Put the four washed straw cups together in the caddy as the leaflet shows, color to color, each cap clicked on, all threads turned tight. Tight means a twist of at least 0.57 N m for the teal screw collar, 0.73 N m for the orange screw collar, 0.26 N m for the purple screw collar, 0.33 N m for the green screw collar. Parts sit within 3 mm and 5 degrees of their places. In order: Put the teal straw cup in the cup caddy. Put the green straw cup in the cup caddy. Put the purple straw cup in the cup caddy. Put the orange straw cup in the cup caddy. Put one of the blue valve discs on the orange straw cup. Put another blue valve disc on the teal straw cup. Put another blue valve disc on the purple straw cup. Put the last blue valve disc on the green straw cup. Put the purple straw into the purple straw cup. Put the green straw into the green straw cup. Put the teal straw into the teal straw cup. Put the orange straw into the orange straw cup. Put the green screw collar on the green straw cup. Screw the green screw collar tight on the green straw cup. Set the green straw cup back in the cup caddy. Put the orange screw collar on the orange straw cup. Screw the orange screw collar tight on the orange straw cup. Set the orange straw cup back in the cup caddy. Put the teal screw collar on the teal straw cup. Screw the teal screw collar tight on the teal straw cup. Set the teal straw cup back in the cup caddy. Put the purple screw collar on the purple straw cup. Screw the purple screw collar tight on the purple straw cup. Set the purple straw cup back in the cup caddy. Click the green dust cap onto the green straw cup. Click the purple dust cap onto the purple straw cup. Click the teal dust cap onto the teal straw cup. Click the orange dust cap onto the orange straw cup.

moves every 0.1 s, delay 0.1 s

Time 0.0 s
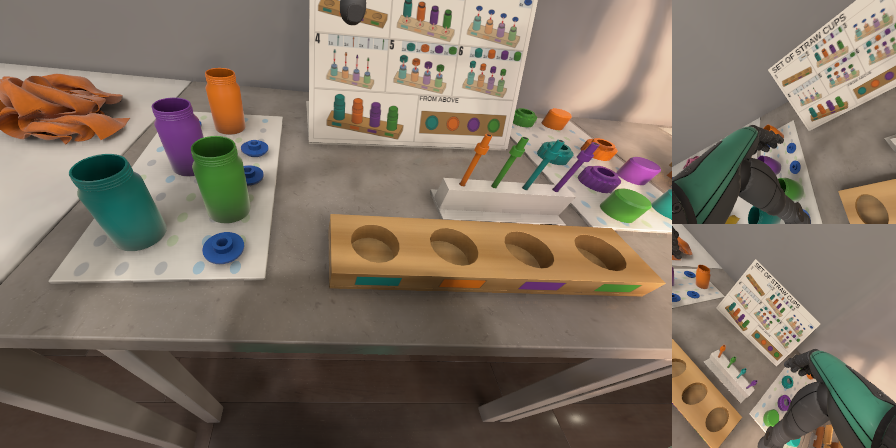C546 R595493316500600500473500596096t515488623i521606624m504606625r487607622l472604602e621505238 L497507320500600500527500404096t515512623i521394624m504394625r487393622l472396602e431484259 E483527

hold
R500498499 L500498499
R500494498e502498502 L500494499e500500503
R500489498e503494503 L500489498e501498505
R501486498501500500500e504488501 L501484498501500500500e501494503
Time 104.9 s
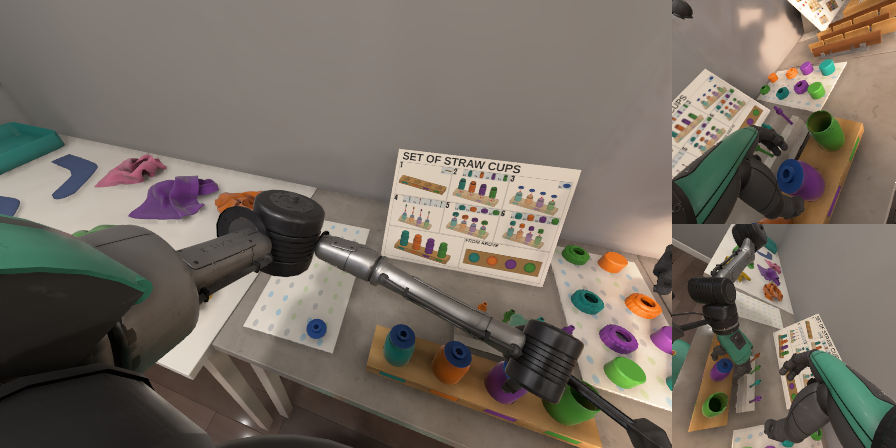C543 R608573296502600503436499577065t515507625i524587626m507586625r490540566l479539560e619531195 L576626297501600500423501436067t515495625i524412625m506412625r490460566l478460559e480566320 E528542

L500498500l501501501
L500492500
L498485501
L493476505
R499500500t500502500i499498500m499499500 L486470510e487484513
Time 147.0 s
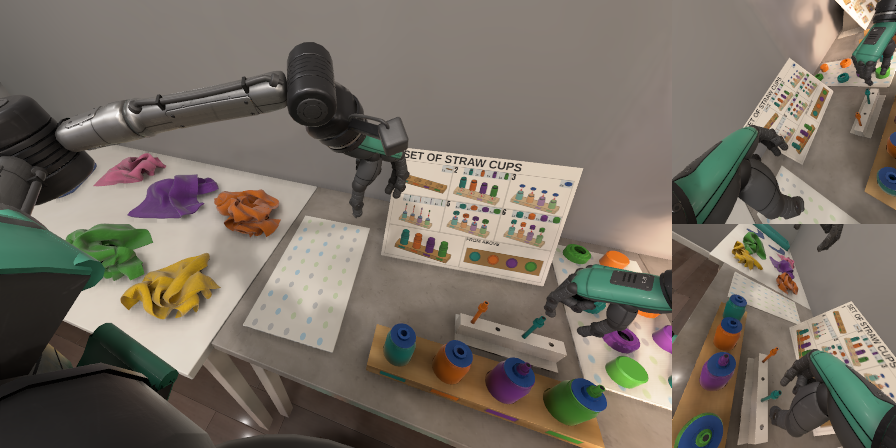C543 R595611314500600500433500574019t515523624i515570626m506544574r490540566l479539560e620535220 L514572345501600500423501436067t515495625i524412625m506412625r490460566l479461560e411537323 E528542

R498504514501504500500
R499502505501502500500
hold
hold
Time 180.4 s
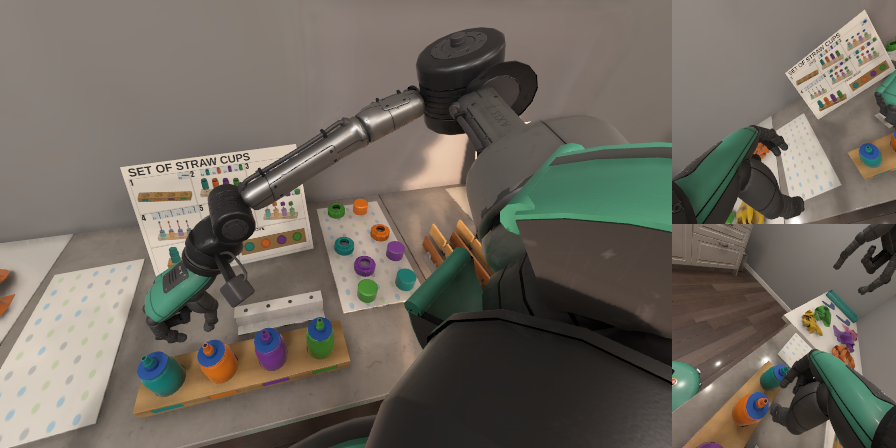C543 R443606305498600499411498455014t515527624i515567625m507544574r490541566l479539559e537527346 L388566277500600501537501407067t515495625i524412625m506412625r490460566l479461560e388535171 E456542

Rt500484503i501518503m499501520r500497512l500499504
Rt500472501i504530500m498522542r498512541l500501526
Rt500468498i503530497m498554545r497547554l497523546
Rt500476496i505521496m499553529r497565540l491558540
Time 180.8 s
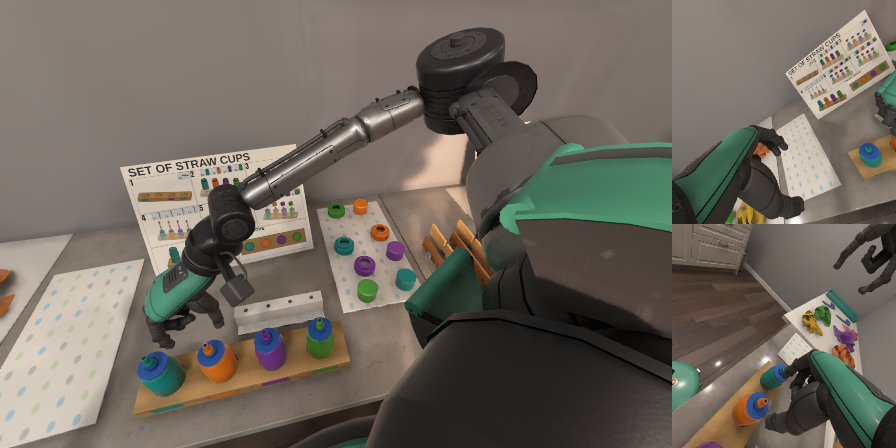C543 R443606305499600499411498455064t515501626i518595626m504564617r488551608l479540587e537527346 L387566277500600501537501407067t515495625i524412625m506412625r490460566l479461560e388535171 E456542

Rm500537509r499554514l492563516
Rm500518500l495541496
Rr500510498l500515494
Rl501506497
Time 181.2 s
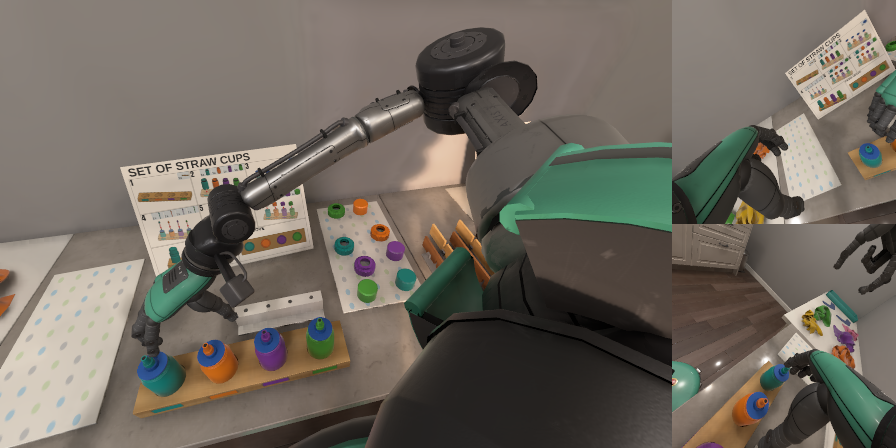C543 R443606305499600499411498455096t515488623i521606624m504603625r487604622l471601604e537527346 L387566277500600501537501407067t515495625i524412625m506412625r490460566l479461560e388535171 E456542

Rm500502500r500502500
hold
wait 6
Re503508501
Re507519502 Le500501500
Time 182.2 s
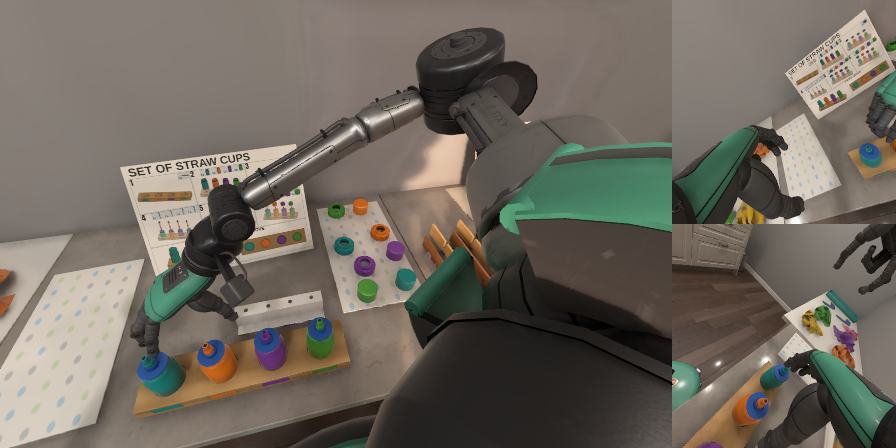C543 R443606305499600499411498455096t515488623i521606624m504607625r487607622l472604602e537527346 L387566277500600501537501407067t515495625i524412625m506412625r490460566l479461560e388535171 E456542

Re508525501
Re507526500
Re507524499
Re505524498
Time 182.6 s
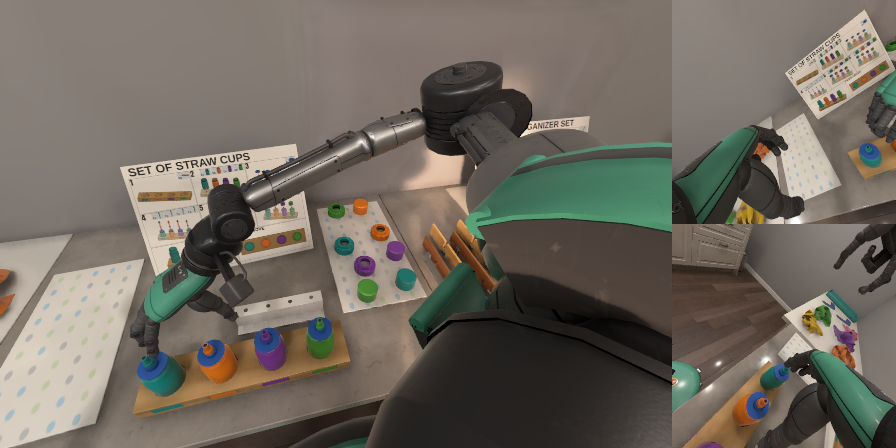C543 R443606305499600499411498455096t515488623i521606624m504607625r487607622l472604602e541539347 L387566277500600501537501407067t515495625i524412625m506412625r490460566l479461560e388535171 E456542

Re507523498
Re505523497
hold
hold
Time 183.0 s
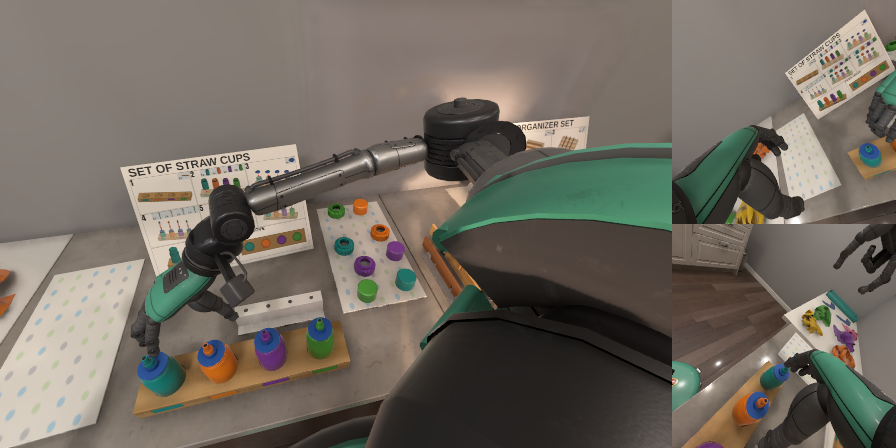C543 R443606305499600499411498455096t515488623i521606624m504607625r487607622l472604602e543547346 L387566277500600501537501407067t515495625i524412625m506412625r490460566l479461560e388535171 E456542

hold
hold
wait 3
R508500498t500508502i500494502m500498500r500498500l500498501
R517500497t500511502i500490502m500492500r500492500l500494503
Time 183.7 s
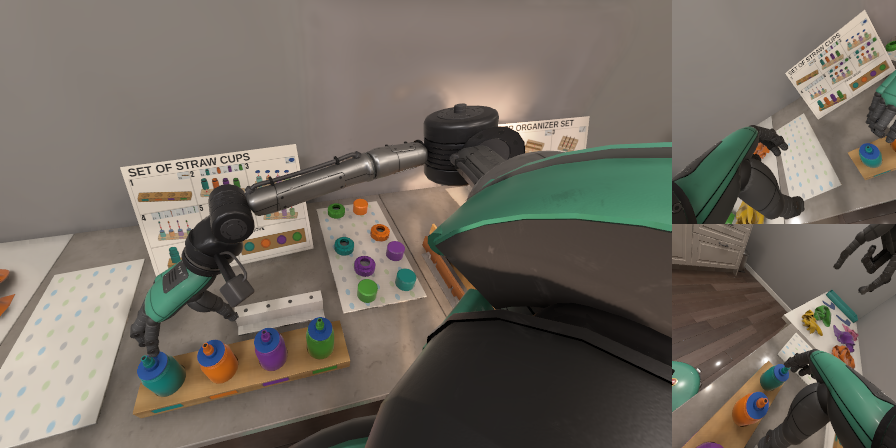C543 R443606305499600499411498455096t515488623i521606624m504607625r487607622l472604602e543547346 L387566277500600501537501407067t515495625i524412625m506412625r490460566l479461560e388535171 E456542

R528502501500503500500i500492501m500488500r500488500l500491504
R537504507500507500500t500506500i500496500m500489500r500489500l500495502
R542507518500511499500t500504500i500497500m500495500r500495500l500499501
R544509527500514499500t500499500i500501500m500499500r500497500
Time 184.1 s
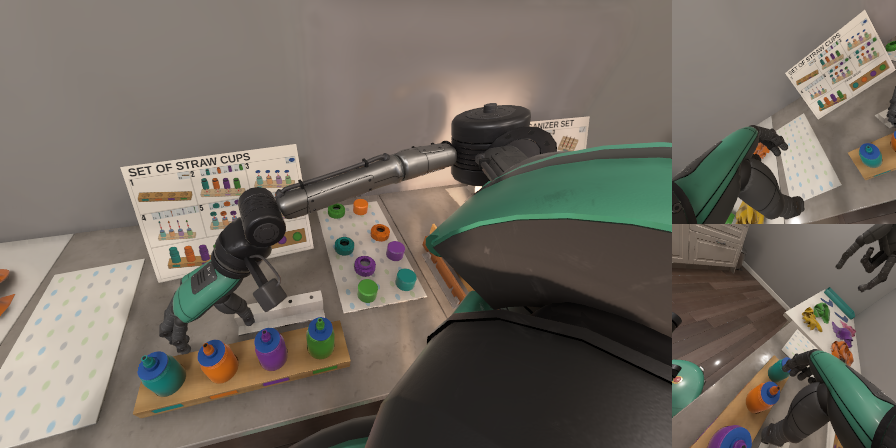C543 R457607307498600500408498461081t515500625i521596626m504594625r487594622l473592608e561545342 L388566277500600501537501407067t515495625i524412625m506412625r490460566l479461560e388535171 E456542

R541511535500516500500t500505500i500497500m500499500l499502499
R538511539500517499500t500501500i500499500
R535511542500517499500i500501500
R532512544500517499500t500505500i500498500m500497500
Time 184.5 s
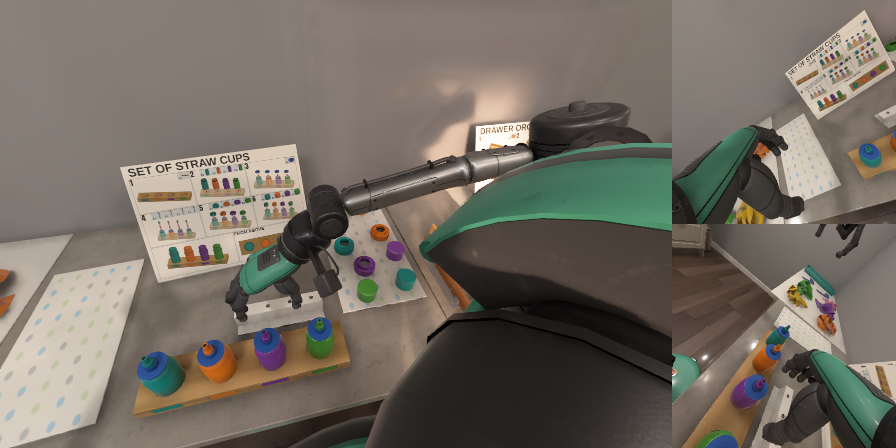C543 R474612322499600500401499485076t515503625i521594626m504593625r487593622l472594607e581540332 L387565277500600501537501407067t515495625i524412625m506412625r490460566l479461560e388535171 E456542

R530512545500517499500t500499500m500499500l501498501
R528512547500518499500
R526512548500518500500l500499500
R525512548501518500500l500501500
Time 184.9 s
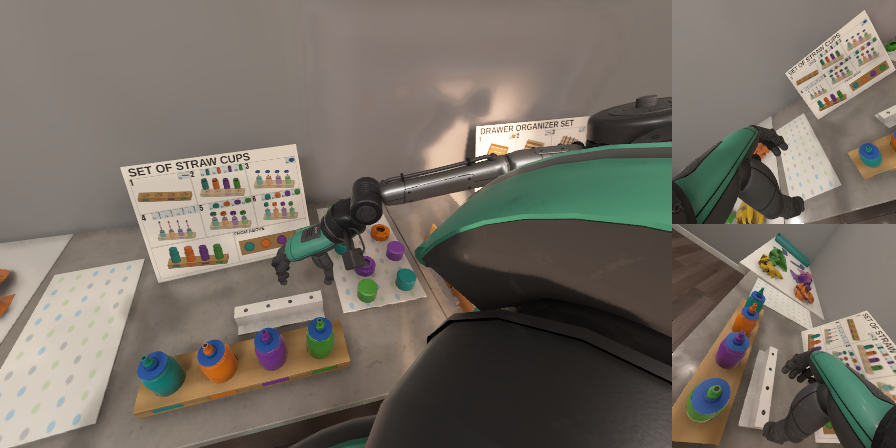C543 R486616340499600499400499508074t515503625i521592626m504592625r487593622l473593608e587537326 L387566277500600501537501407067t515495625i524412625m506412625r490460566l479461560e388535171 E456542

R524512549501518499500
R522512549500517499500
R520511550500517500500
R518511551501518500500
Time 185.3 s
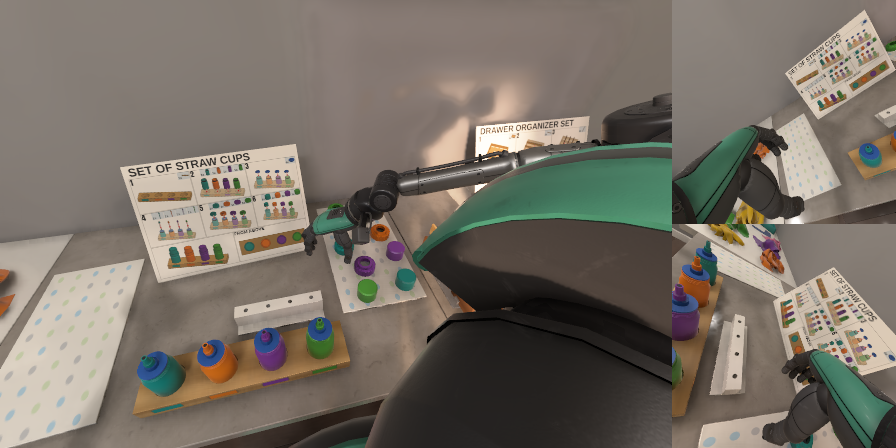C543 R497623364499600499407499538076t515502625i521592626m504592625r487593622l473594607e588537325 L387565277500600501537501407067t515495625i524412625m506412625r490460566l479461560e388535171 E456542

R517512551501518499500
R515512552501518499500
R513511553501517500500
R511511553501517500500
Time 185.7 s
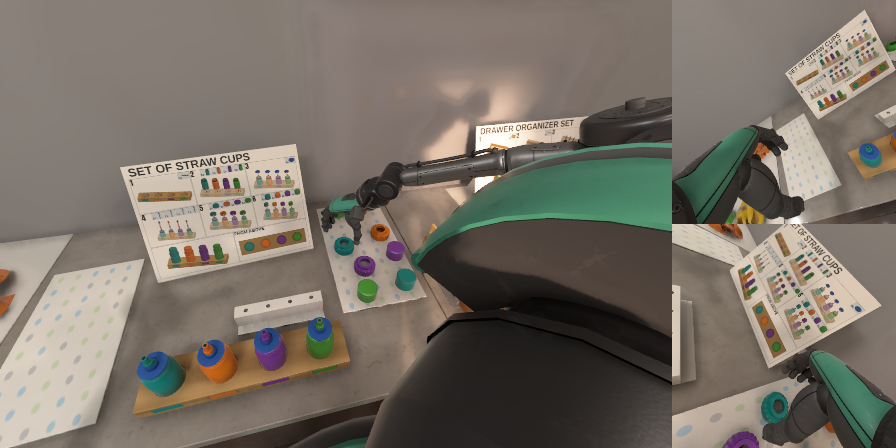C543 R504628386499600500421500561076t515501625i521592626m504592625r487593622l473594608e583540330 L387565277500600501537501407067t515495625i524412625m506412625r490460566l479461560e388535171 E456542

R508512553501517499500e476510518
R504512554501517499500e470511519
R498509556501517500500
R493511552500515499500
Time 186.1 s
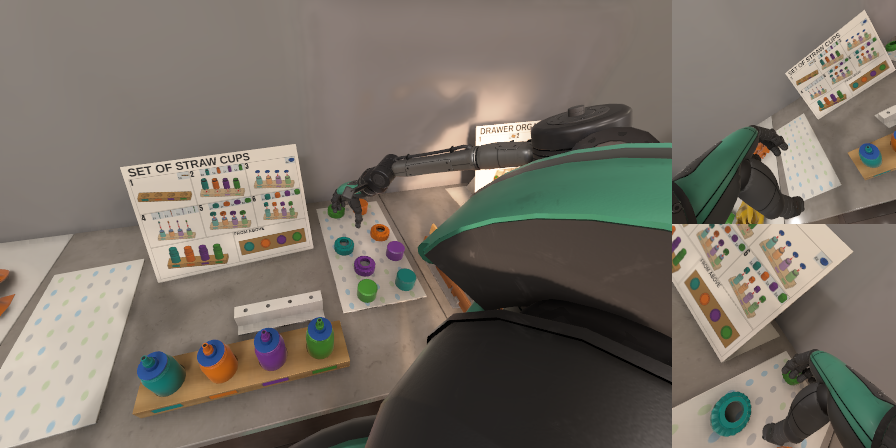C543 R508633410500600500439500579076t515501625i521592626m504592625r487593622l473594608e571545337 L387565277500600501537501407067t515495625i524412625m506412625r490460566l479461560e388535171 E456542

R485508546501512499500
R480505537501509500500
R480503525501505500500
R483502513
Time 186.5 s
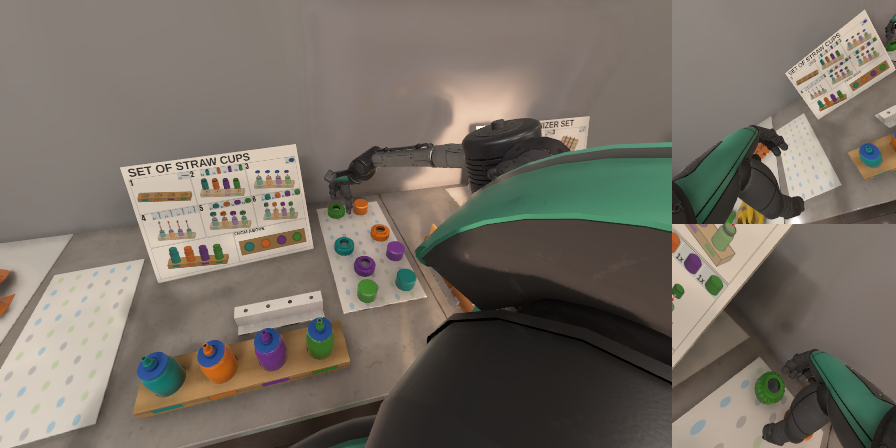C543 R503636427500600499452501588076t515501625i521592626m504592625r487593622l473594608e556551342 L387566277500600501537501407067t515495625i524412625m506412625r490460566l479461560e388535171 E456542

R490500505
R496499501
hold
hold
